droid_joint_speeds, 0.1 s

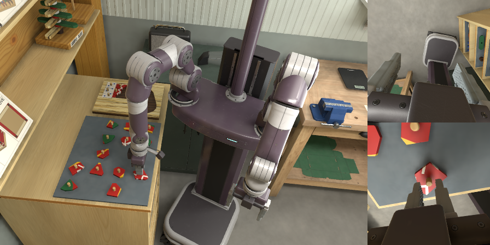R joints 11 26 46 107 37 0 22, 326 -239 55, 0 0 -100, -93 -36 0, 25. L joints 3 13 21 112 0 35 -3, 394 208 235, 0 0 -100, 0 -100 0, 94. Torso joints 869. Base. Camera 950 193 1127, -64 -27 -72, -45 89 7

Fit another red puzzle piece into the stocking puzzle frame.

[0.01, 0.00, 0.40, -0.40, 0.00, 0.00, 0.00, 0.74, 0.00, 0.00, 0.00, 0.01, 0.00, 0.00, 0.00, 0.00, 0.000, 0.000, 0.000, 0.00]
